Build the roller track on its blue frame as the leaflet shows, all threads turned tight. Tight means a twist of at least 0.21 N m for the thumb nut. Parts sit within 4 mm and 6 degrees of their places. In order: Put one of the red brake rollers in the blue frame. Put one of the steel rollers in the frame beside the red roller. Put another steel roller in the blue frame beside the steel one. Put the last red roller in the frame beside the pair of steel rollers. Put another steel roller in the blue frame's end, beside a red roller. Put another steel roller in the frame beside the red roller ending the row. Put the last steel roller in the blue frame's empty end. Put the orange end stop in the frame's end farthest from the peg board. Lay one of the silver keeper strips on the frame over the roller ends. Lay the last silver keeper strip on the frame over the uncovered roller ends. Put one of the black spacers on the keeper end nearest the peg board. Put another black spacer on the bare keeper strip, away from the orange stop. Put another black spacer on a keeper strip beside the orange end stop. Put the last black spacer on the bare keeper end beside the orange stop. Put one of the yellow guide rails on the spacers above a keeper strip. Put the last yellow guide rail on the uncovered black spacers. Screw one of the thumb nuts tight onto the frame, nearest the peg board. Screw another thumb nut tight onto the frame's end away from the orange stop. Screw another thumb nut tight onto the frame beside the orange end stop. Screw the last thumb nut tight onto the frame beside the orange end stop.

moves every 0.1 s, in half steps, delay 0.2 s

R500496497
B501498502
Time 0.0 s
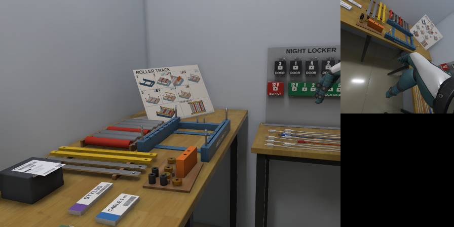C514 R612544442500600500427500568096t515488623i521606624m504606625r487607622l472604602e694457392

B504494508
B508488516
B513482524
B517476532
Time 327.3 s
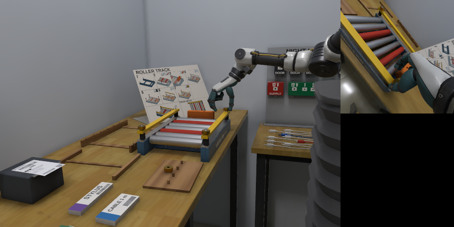C514 R550570560497600499400497497049t523508625i523573625m506573625r490540566l478539559e626519503

R507496536501478502500t489516498
R533496527501476502500t487507499
R546498498500476500500t491501500
R548494473502478499500t494497501
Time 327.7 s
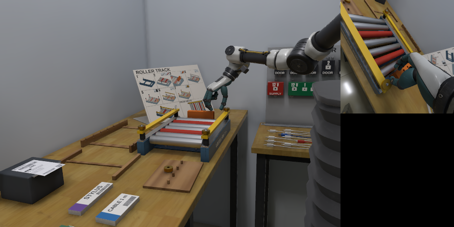C514 R548571566496600499401496484029t519529623i523573625m506573625r490540566l478539559e614516504

R541492468500484500500t499493501
R531492481t505491502
R516492491t507493501
Rt503497500
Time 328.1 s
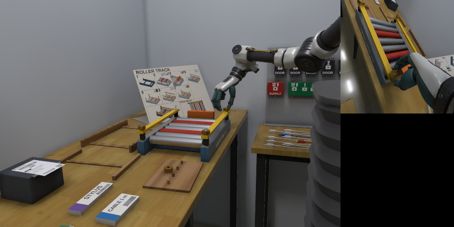C514 R558570563496600498405496470034t513524624i523573625m506573625r490540566l478539559e623514506

R502496499
R502498499501500502500t500501500
hold
hold
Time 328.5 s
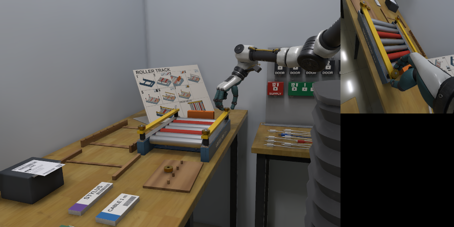C514 R559570563496600498405496470037t516521624i523573625m506573625r490540566l478539559e624514506

R483496477
R466496460500500497500
R456498461
R452498478
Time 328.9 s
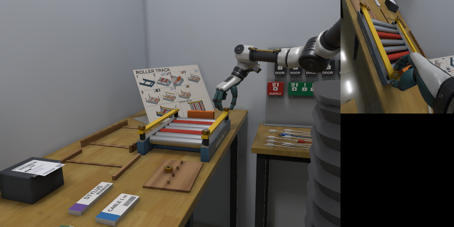C514 R556570560497600499405497470041t514517625i523573625m506573625r490540566l478539559e625516505

R454498502t499509499
R460498524t495512499
R480496541501500502500t491510499
R503498544t489504499
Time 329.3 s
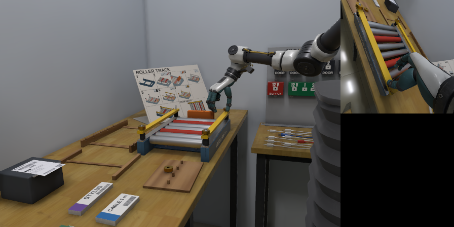C514 R549571558497600498404497471039t525518625i523573625m506573625r490540566l478539559e619518503

R529498528t495499500
R542494506t499496500
R545492482t501496501
R533492462
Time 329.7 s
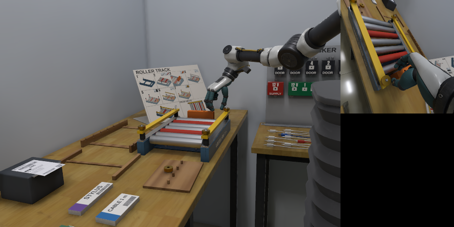C514 R550571566497600498404496471032t513525624i523573625m506573625r490540566l478539559e607512505

R510496450
R487496448t505500500
R466496463t506504500
R451498486t505508499
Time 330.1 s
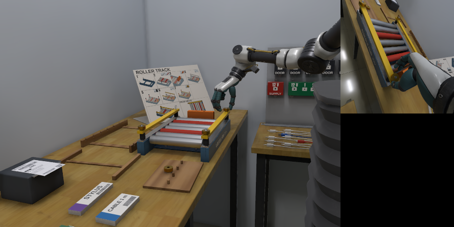C514 R556571560497600499404497471042t511516625i523573625m506573625r490540566l478539559e623516505

R453496516t502510499
R466496537t498510499
R493496548t494505499
R518498540t493500500
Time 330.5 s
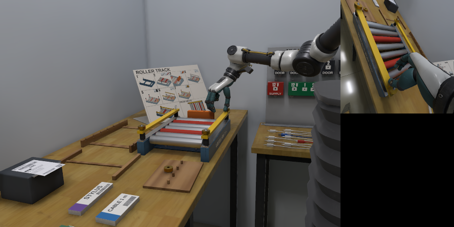C514 R548570559497600499404496471034t522523624i523573625m506573625r490540566l478539559e618518503

R538496517t496497500
R546494495t498496501
R541494471t500496501
R524494454
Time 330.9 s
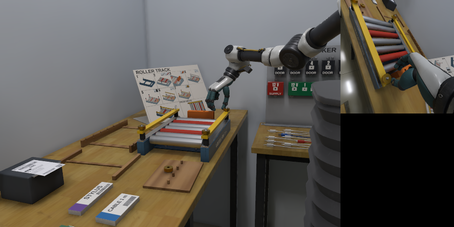C514 R552571566497600498404497471033t514524624i523573625m506573625r490540566l478539559e609512506

R496496446t503499500
R474496454t504502500
R458496478t504505500
R451496505t502507499
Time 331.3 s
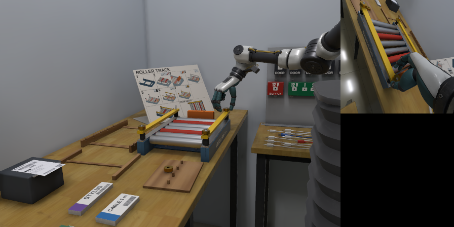C514 R554571557497600499404497471042t515515625i523573625m506573625r490540566l478539559e626517504

R459496529t499508499
R478496545t494507499
R506498545t492502500
R529498531t494499500
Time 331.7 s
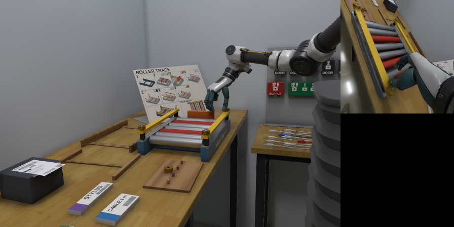C514 R547570562497600499404496471032t519525624i523573625m506573625r490540566l478539559e611515504

R543496508t498497500
R545492482t500497500
R533494459
R511494448t503498501
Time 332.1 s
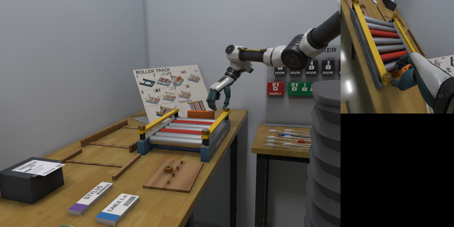C514 R554571565497600499404497471035t512523624i523573625m506573625r490540566l478539559e615514506

R484496450
R465496464t504504500
R454496492t503507499
R453496519t500508499
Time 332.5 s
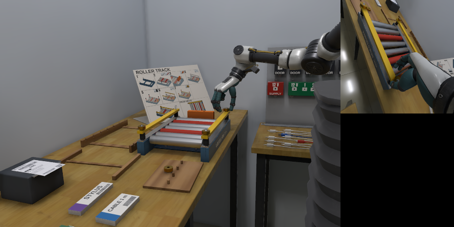C514 R554571557497600499404497471042t515516625i523573625m506573625r490540566l478539559e626517505

R470496539
R490496547
R520498539t493500500
R539496522t495498500
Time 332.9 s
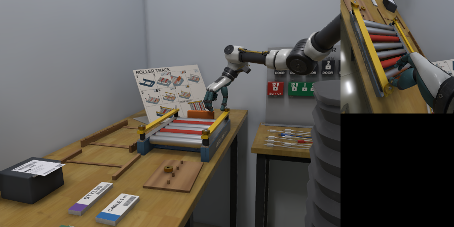C514 R547571563497600498404496471033t518525624i523573625m506573625r490540566l478539559e609514504

R549494495t498497500
R549494474
R538496473t501498500
R528496487500500503500
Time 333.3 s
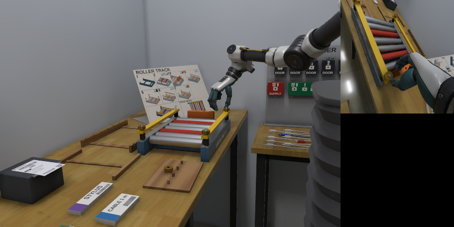C514 R554571565497600499404497471035t513523624i523573625m506573625r490540566l478539559e612513506

hold
hold
R500496497
hold
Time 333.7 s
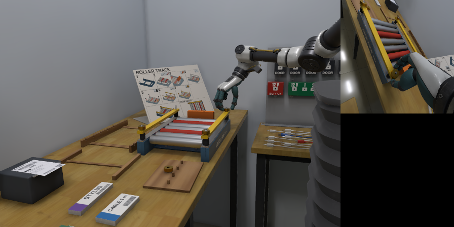C514 R559571563496600499405495471036t515521624i523573625m506573625r490540566l478539559e624514506

hold
hold
Rt500505500i500494500m500494500
Rt500511500i500488500m500488500
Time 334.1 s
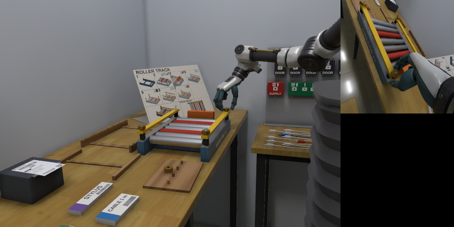C514 R559571563496600499405495471036t515521624i523573625m506573625r490540566l478539559e624514506

Rt500511500i500488500m500488500
Rt500508500i500500499m500495500
Rt501507498i499496498m500497498
Rt503521492i498489496m500491495r500500497l501501498
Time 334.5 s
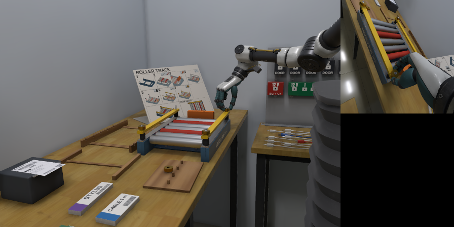C514 R558571563496600499405495471022t515528625i524566626m506565626r490540566l478539559e624514506

Rt504529487i498483494m499485492
Rt503528488r500500497l501500497
R502496496500504500500t503529488i497481494m499483493r500500497l500500498
R503496497502528499500t502529488r500500497l500500498
R503496497502556499500t502530487r500500497l500500498
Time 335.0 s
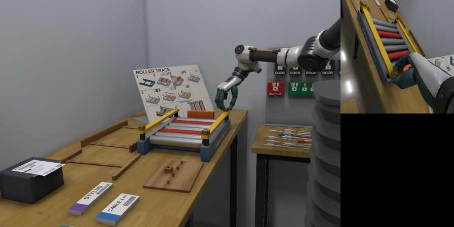C514 R559571563496600499405495471018t516531623i524565625m505564625r490540563l479540557e624514506

R505496496500570500500t503532485i497480493m501484493r500500497l500501498
R505496496500570500500t506533485m501484492l500501498
R503498497500568500500m500482491r500501498l500501498
R502498496500568500500t510531486l500501498
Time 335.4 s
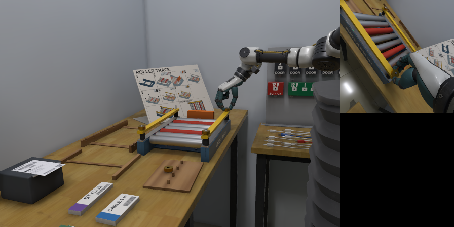C514 R559571563496600500400496501017t511532623i525564625m505564625r490540559l479540554e637514505

R502496496500568500500
R502496496502570499500t511529487m500482492r499501499l500501499
R502496496502580499500
R502496496502588499500t513529488i494483494m500483492r499501499l500500499
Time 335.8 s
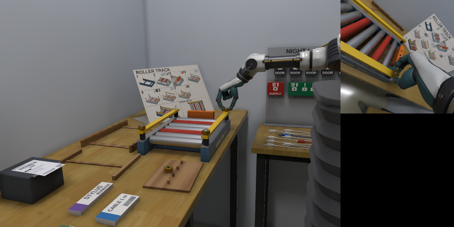C514 R559571562496600501414496551015t509533623i526562625m505564625r491541557l478542552e646518500

R502496496502592499500
R502496496502594499500t516527489i494484494r500501499
R502496496500594500500
R502496493499586498500t518525490m498484493
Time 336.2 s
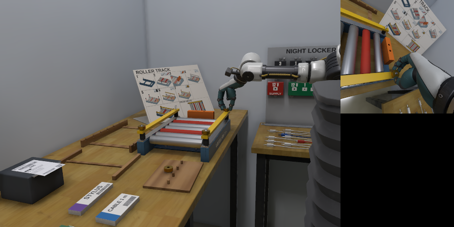C514 R558571562498600504451496587016t508533623i525563626m507565625r490542556l478542551e639528494

R501496492499556498500
Rt518524490m499492496r500501500
R492494491500506500500t517522491m499494497
R491494492500502500500t517520491m499496498
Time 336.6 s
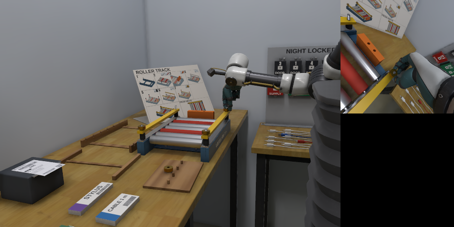C514 R560571563500600504504496600010t510535622i523564626m507557623r490543556l478542551e623537486

Rt516519492i497479492m500499500
Rt513518493i497480493m500501501
Rt508508497i499490497
Rt501500500i501500500m500500499
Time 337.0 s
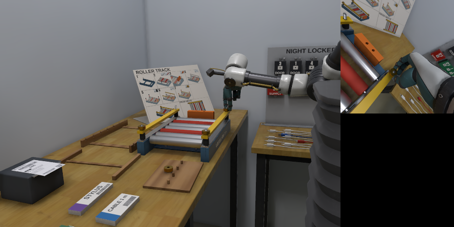C514 R560571562501600505505495600009t511536622i523566626m506555621r490543556l478542551e622537486

Rt501498500i500502500m500502500
Rt501496500i499504500m500504500
Rt503488501i499508499m500512502r500498502l500499502
Rt505486502i500507499m501516503r500499503l500499503
Ri501503499m502519504r500498507l501498506
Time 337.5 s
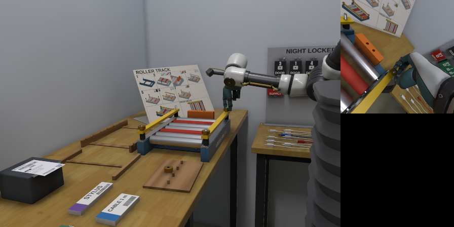C514 R560571562501600504505496600014t510534622i523569626m505557621r490543556l478542551e622537486

Rt502496501i501498500m502516504r500500505l501499504
R497484497500498500500m500503501r500500502l500500503
R495460491500494500500i500498500m499497500r500500502l500500502
R482454466500476500500t501500500
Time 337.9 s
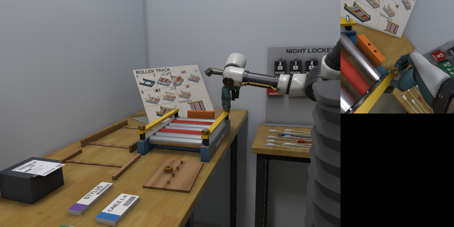C514 R558571562500600504505496600040t514521624i524574625m507577626r490541562l478540556e621537486

R460468431500450500500m500497500r500500502
R445484405499432498500r500500502l501500501
R438492396497426500500
R436496394497424500500r500499501l500500501
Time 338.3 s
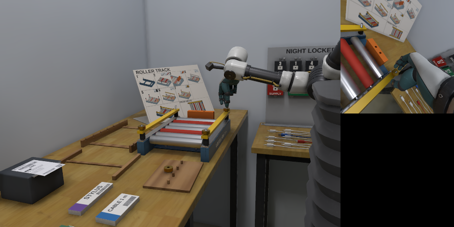C514 R553564553499600504482496598036t515521624i524572625m506573625r490541564l478540558e625538485

R436500394497424500500r500499501
R435498395498422501500
R435498395498422501500
R436498397499424498500
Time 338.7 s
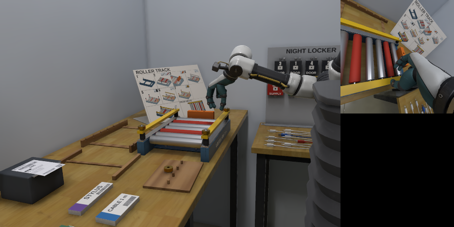C514 R540564532499600502435497576036t515521624i524572625m506572625r490540566l478540559e625543478

R436498394499424498500
R435496395497424500500
R436496397497424500500
R436498397500424500500
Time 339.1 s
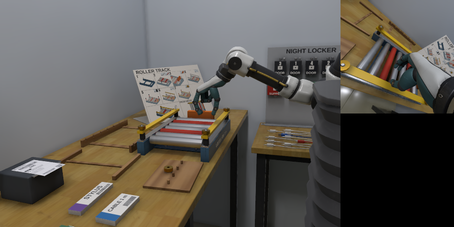C514 R529564514499600501407498538036t515521624i524572625m506572625r490540566l478540559e618546472

R438498396500424500500
R438496396499424498500
R436496394499424498500
R435496395500424500500
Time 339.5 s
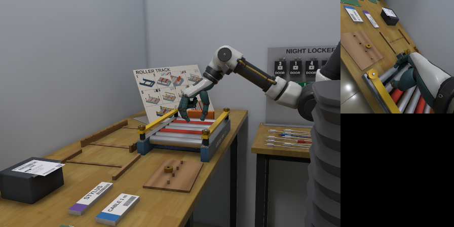C514 R514564491499600500402499479036t515521624i524572625m506572625r490540566l478540559e598546460

R438498396500424500500
R440504401500428500500
R445518408500432500500
R459538427500448500500
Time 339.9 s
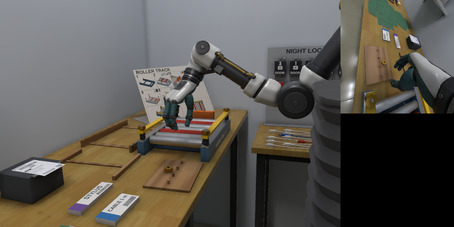C514 R501564470500600499427499432036t515521624i524572625m506572625r490540566l478540559e578539449

R477560454500468500500
R490568479501486502500
R498562494501494502500
R500538497
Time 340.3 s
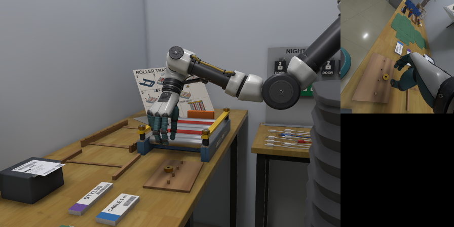C514 R494574457501600499452500412036t515521624i524572625m506572625r490540566l478540559e571535444

R502516499
hold
hold
hold
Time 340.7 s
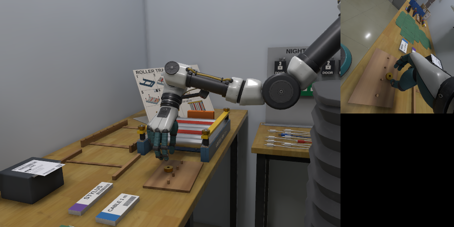C514 R493581457500600500454500411036t515521624i524572625m506572625r490540566l478540559e571535445

R502508499
R501524502500502500500
R501538502
R500542500
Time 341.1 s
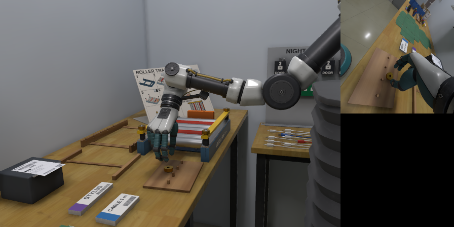C514 R493583457500600500453500412036t515521624i524572625m506572625r490540566l478540559e571535445

R500536497
R502522499
hold
R502500499
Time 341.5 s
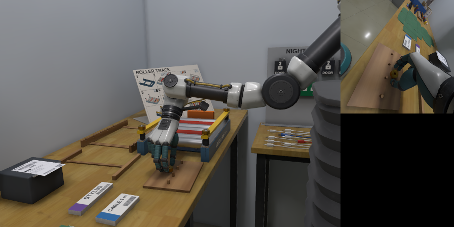C514 R493591457500600499453500412036t515521624i524572625m506572625r490540566l478540559e572535446

hold
hold
Rt500511500i500489500m500488500
hold
Rt500510500i500492500m500494500
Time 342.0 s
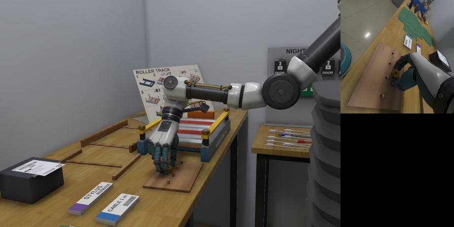C514 R493592457500600500453500412032t515523624i524570625m506570626r490540566l478540559e572535446

Rt500500499i499499500m500499499
Rt501508498i499496499m500496498r500500499l501500499
Rt502516495i498492497m499491496r500500497l501500498
Rt502521493i499489496m499489495l501500497
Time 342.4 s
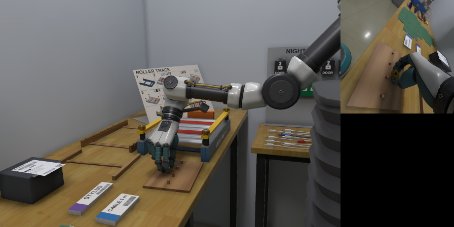C514 R493591457500600500453500412022t515527624i524565626m506564626r490540566l478540559e572535446

Rm500490496r500500497
Rt502521493i498489497m500490496r500500497l501500498
R500494497r500500497l500500498
R500488497t502520494r500500497l500500498
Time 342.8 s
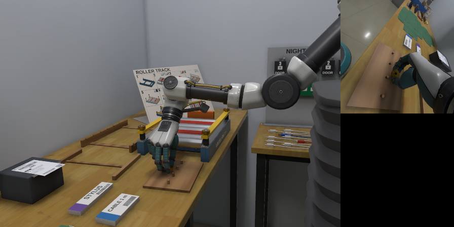C514 R493592457500600500453500412019t515529624i525564625m506563625r490540563l479540556e572535446

R500480497
R502474499r500501497l500501498
R503472497
R502476496
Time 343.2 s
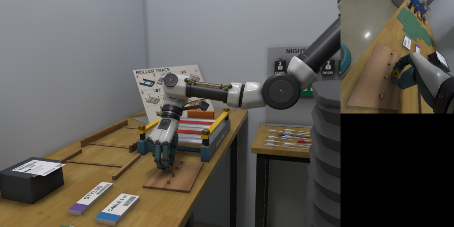C514 R493589457500600500453500412019t515529624i524564626m506563625r490540559l479540554e572535445

R500486497r500501498l500501498
hold
hold
Rr499502499
